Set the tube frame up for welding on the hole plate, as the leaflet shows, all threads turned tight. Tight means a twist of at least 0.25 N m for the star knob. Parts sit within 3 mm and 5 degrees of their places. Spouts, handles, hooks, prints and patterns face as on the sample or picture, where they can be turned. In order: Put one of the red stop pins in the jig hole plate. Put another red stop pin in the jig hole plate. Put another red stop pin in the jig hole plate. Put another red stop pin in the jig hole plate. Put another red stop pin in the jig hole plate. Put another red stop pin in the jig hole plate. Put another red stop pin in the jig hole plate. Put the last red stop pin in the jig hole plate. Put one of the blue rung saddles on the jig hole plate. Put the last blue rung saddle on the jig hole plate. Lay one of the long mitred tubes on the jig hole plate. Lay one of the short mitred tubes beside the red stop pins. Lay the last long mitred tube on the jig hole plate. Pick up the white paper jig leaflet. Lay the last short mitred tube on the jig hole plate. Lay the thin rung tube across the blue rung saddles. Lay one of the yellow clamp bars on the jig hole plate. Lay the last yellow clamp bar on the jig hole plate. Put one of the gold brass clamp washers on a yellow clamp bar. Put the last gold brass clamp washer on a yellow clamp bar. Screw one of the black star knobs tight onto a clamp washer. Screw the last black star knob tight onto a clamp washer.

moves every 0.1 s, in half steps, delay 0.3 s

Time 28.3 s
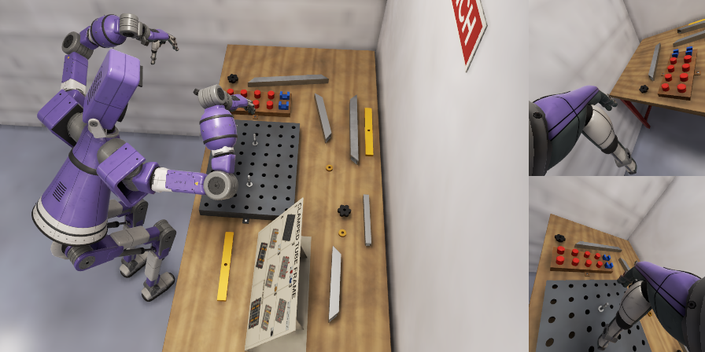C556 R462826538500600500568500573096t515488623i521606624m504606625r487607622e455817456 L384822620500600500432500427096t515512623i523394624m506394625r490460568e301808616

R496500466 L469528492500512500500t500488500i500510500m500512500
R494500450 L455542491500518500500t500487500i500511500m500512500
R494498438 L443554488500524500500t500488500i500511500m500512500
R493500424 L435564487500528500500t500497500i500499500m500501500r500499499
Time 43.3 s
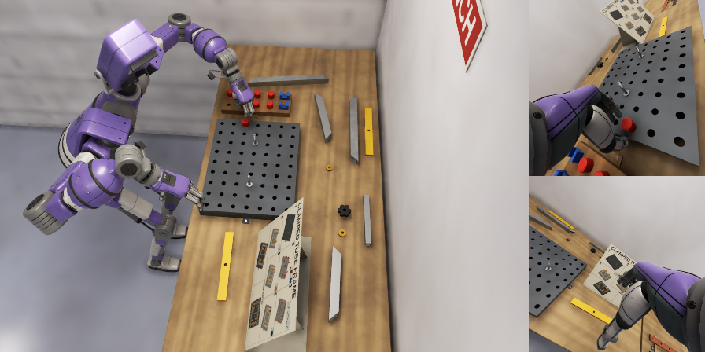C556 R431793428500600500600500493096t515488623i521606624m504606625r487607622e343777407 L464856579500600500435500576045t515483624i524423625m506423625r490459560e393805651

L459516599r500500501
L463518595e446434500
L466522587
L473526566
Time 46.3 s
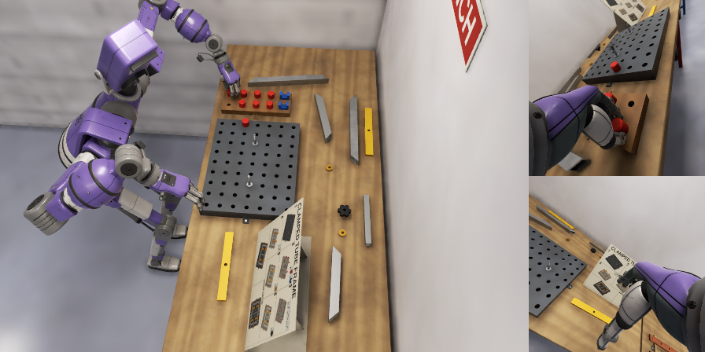C556 R431793428500600500600500493096t515488623i521606624m504606625r487607622e344778407 L448872617499600500435500576021t515471624i524434625m506434625r490460563e375783654

L519440481
L532440466i499510497r500499497
L545440451
L550450442
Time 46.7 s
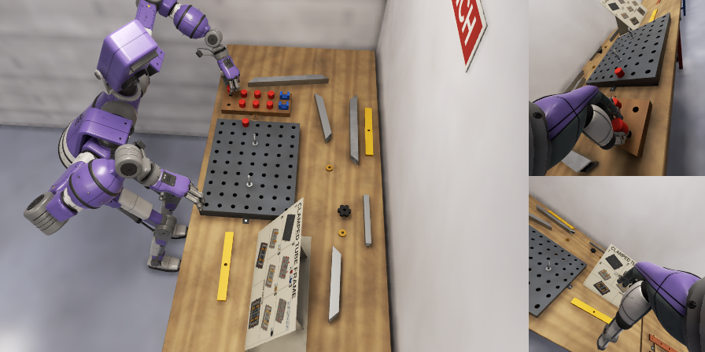C556 R431792428500600500600500493096t515488623i521606624m504606625r487607622e344778407 L449863616500600500435500576021t515471624i524435626m505435625r490459560e373780654

L554458440r500499498
L558478438
L563494431
L569508423
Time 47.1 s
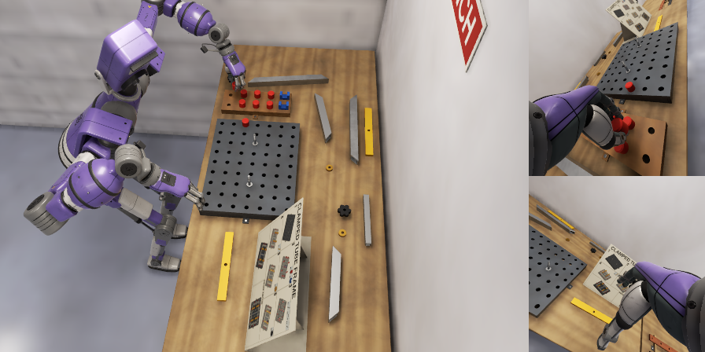C556 R431793428500600500600500493096t515488623i521606624m504606625r487607622e344778407 L458852606499600500435499576021t515471624i524435625m505435625r490459557e380787654

L574512418e595594459
L576514414e598578447
L574516416
L567522423
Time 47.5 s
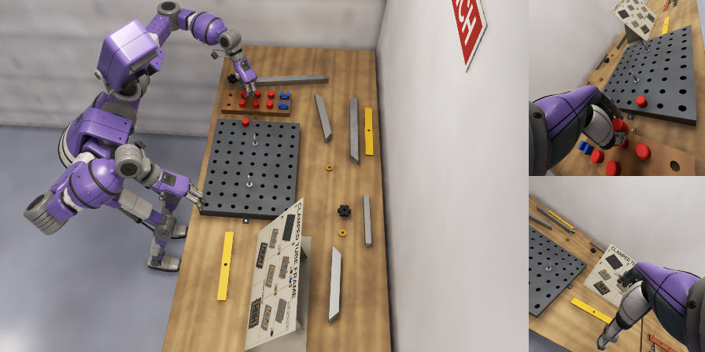C556 R431793428500600500600500493096t515488623i521606624m504606625r487607622e344777407 L473851590499600500435499576021t515471624i524435625m505435625r490458556e397808649

L561528431
L548532444
L533532464
L517530481
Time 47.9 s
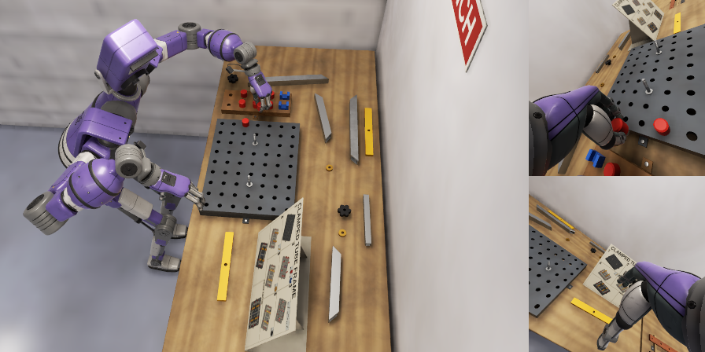C556 R431793428500600500600500493096t515488623i521606624m504606625r487607622e343777407 L487856573499600500435499576021t515471624i524435625m505435625r490458556e415819636

L508522493
L500512500
hold
hold
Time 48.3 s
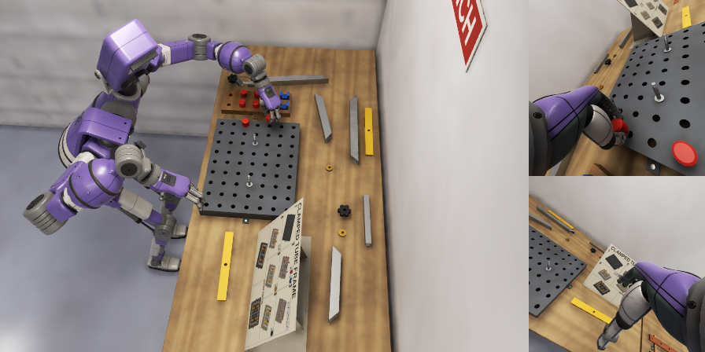C556 R431793428500600500600500493096t515488623i521606624m504606625r487607622e343777407 L492861568499600500435499576021t515471624i524435625m505435625r490458556e419823631

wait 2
L498502500
L498506502
L498508502
L500510500
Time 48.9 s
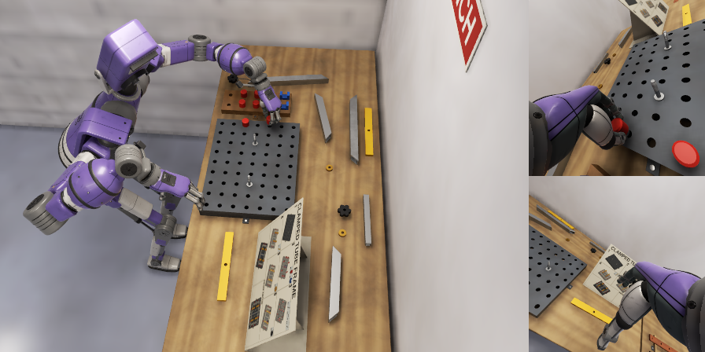C556 R431793428500600500600500493096t515488623i521606624m504606625r487607622e343777407 L492862568500600500435500576021t515471624i524435625m505435625r490458556e419823631

L500510500
L500512500
L500512500
L498512500
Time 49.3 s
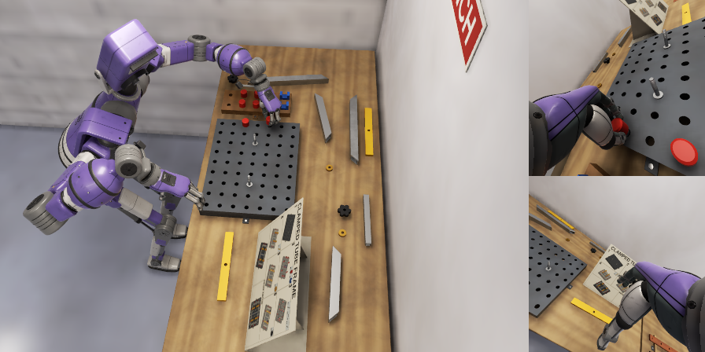C556 R431793428500600500600500493096t515488623i521606624m504606625r487607622e343777407 L492865569500600500435500576021t515471624i524435625m505435625r490458556e418824631

L498512500
L500510500
L500510500t501483495i498510497m501510496r500499500
L500510500
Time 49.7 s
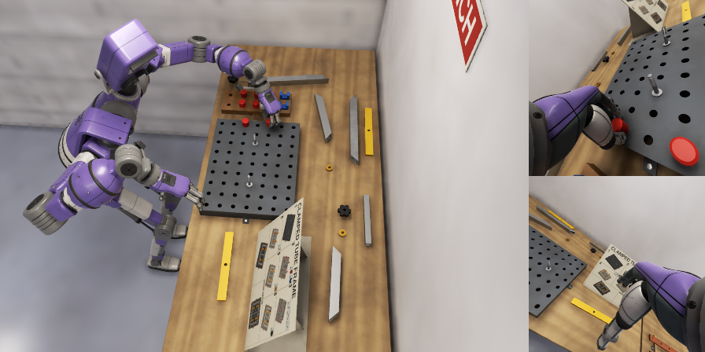C556 R431793428500600500600500493096t515488623i521606624m504606625r487607622e343777407 L492867569500600500435500576021t515471624i524435625m505435625r490458556e418825631

L500508500
hold
hold
Lt501488497i499506498m500506498
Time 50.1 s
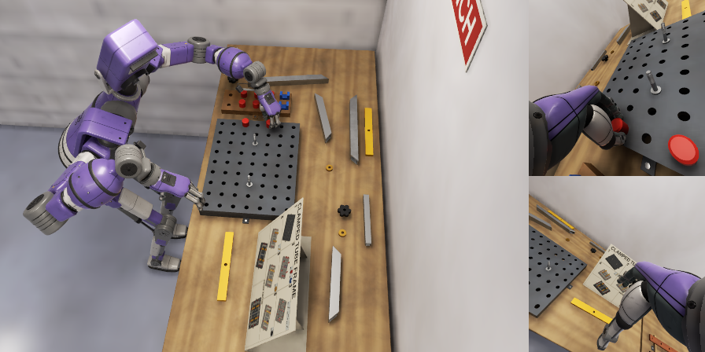C556 R431793428500600500600500493096t515488623i521606624m504606625r487607622e343777407 L492869569500600500435500576021t515471624i524435625m507435625r490457556e417826631

L500498500t500497500i500501500m500501500
L500492500t500501500i500499500m500499500
L500484500t500501500i500498500m500498500
L498468502t500501500i500498500m500498500
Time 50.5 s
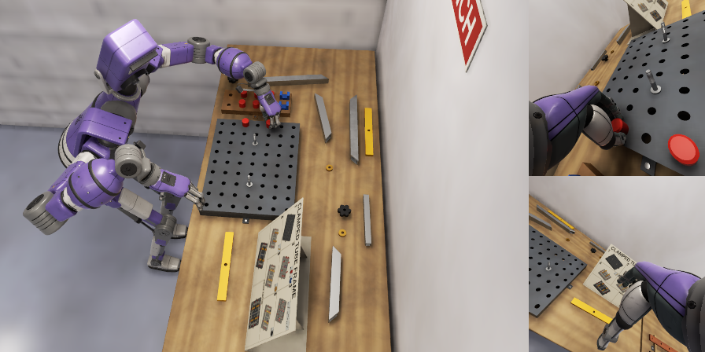C556 R431793428500600500600500493096t515488623i521606624m504606625r487607622e343777407 L492869569500600500435500576022t515472624i524436625m507435625r490457556e417826631

L494456506t500502500i500497500m500498500
L483450519t500506500i500493500m500494500r500501502
L470452532t500511500i499489500m500489500r500502506
L453466549r500503507
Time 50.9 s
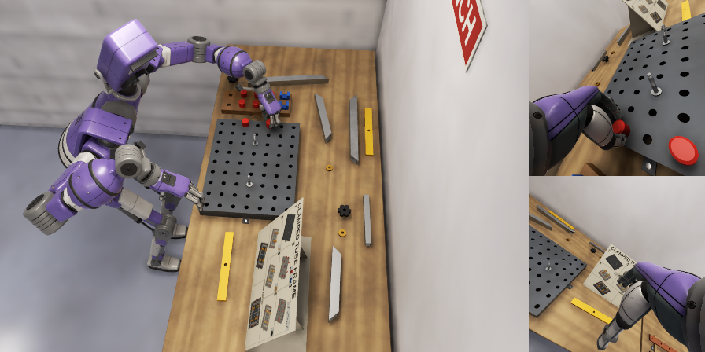C556 R431793428500600500600500493096t515488623i521606624m504606625r487607622e343777407 L491865569500600500435500576026t514474625i525433625m507432625r490457556e418824632

L442484562t501506500r500502506
L431500575i500498500r500501504
L426512582r500500503
L426520580
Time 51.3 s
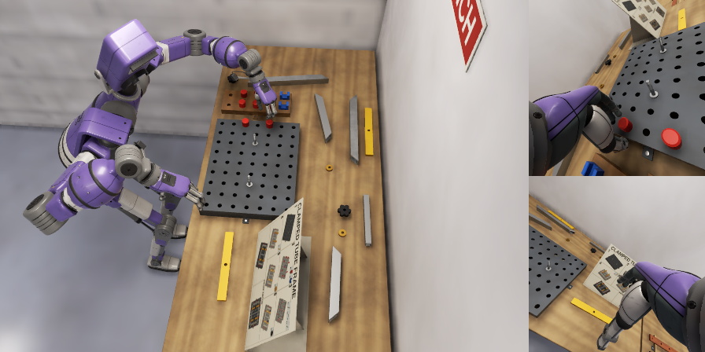C556 R431793428500600500600500493096t515488623i521606624m504606625r487607622e343777407 L483856578500600500435500576048t515484625i524422625m507421625r490460563e409818641

L433524573
L444528560
L459530543
L476528528
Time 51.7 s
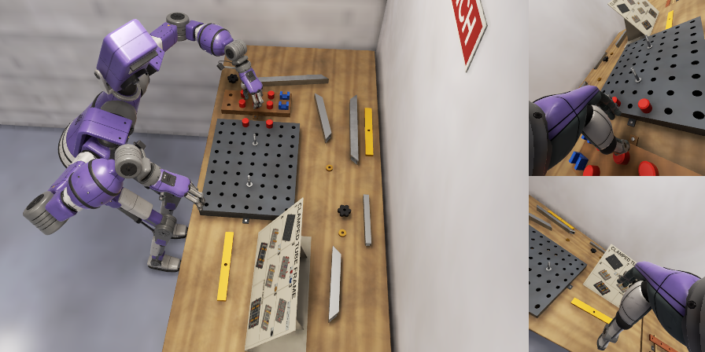C556 R431793428500600500600500493096t515488623i521606624m504606625r487607622e343777407 L468860595500600500435500576049t515485625i524421625m507421625r490460566e391804652

L489520515
L496512504
hold
hold
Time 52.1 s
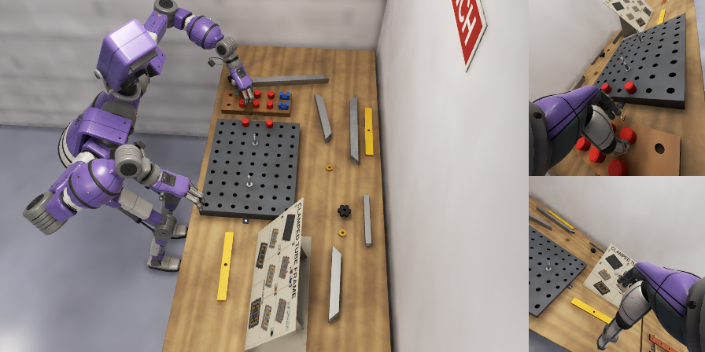C556 R431793428500600500600500493096t515488623i521606624m504606625r487607622e343777407 L462865601500600500435500576049t515485625i524421625m507421625r490460566e385796653

hold
L500508500t500495500i500505500m500505500
L500516500
L500526500t500495500i500505500m500505500
L500530500500498498500t500495500i500505500m500505500
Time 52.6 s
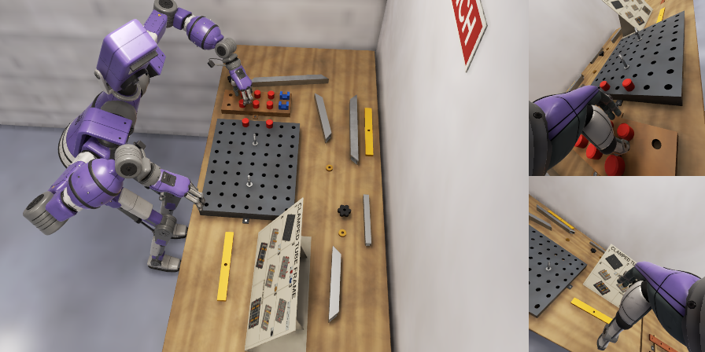C556 R431793428500600500600500493096t515488623i521606624m504606625r487607622e343777407 L462866601500600500435500576049t515485625i524421625m507421625r490460566e385797653

L500526500t500496500i500505500m500505500
L500518500t500495500i500505500m500505500
Lt500495500i500505500m500505500
Lt500495500i500505500m500505500
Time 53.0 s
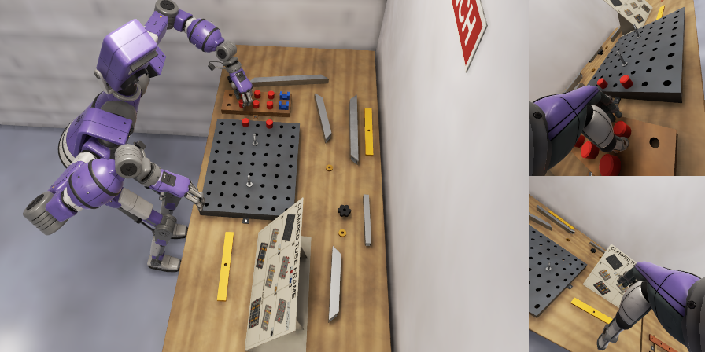C556 R431793428500600500600500493096t515488623i521606624m504606625r487607622e343777407 L462871601500600500434500575035t515479625i524428625m507428625r490460566e386799653

L500500500t500495500i500505500m500505500
Lt499499500i500503500m500501500
Lt500492498i499503499m500503499
Lt501484495i499506498m499506497r500500497
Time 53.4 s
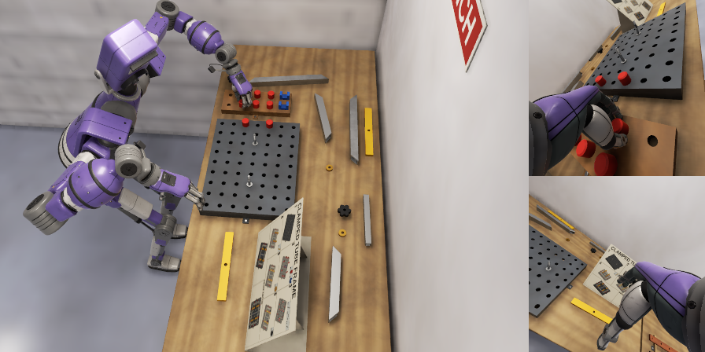C556 R431793428500600500600500493096t515488623i521606624m504606625r487607622e343777407 L462872601500600500434500575024t515474625i524435626m507434626r490460566e386799653

Lt502478493i499509497m499510496
Lt502480494r500500497
L500492500i498511497m500510496r500500497
L500484500
L500466500i498510497m500510496r500500497
L500454498500502500500
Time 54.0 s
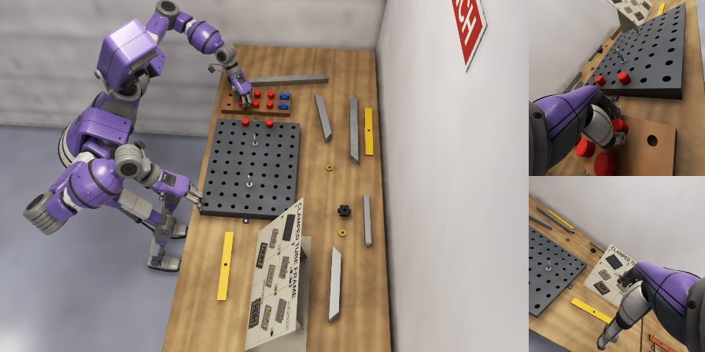C556 R431793428500600500600500493096t515488623i521606624m504606625r487607622e343777407 L462872601500600500434500575021t515471624i524436625m506435625r490460562e386799653

L495446486500508500500t502480494r500499497
L488446469500514500500
L480454451500522500500
L473462434500530500500r500499499
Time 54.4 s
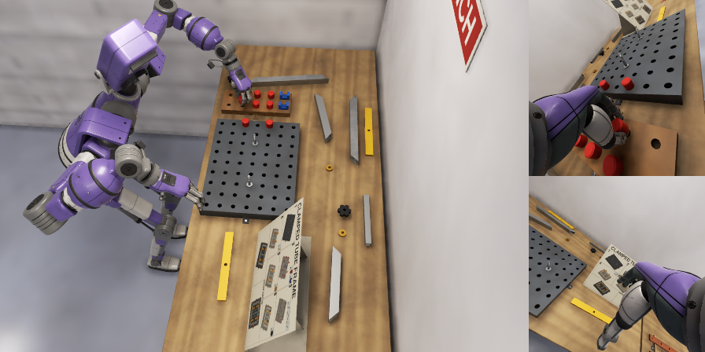C556 R431793428500600500600500493096t515488623i521606624m504606625r487607622e343777407 L461864600501600500436500577021t515472624i524436625m506435625r490460559e385796654

L468470422500538500500
L468476416498540500500e533544490
L468484414498540502500r500499499e543548485
L466490414500538502500e551554478
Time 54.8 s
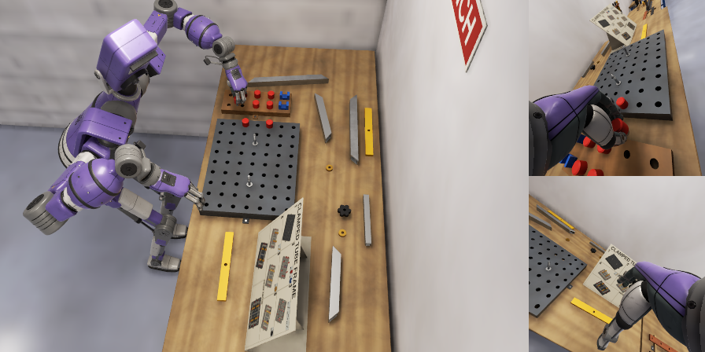C556 R431793428500600500600500493096t515488623i521606624m504606625r487607622e343777407 L455855585501600500456500590021t515472624i524436625m506435625r490458557e387799653

L463496410500530500500
L461502405500520500500
L461508403498510500500
L463518406
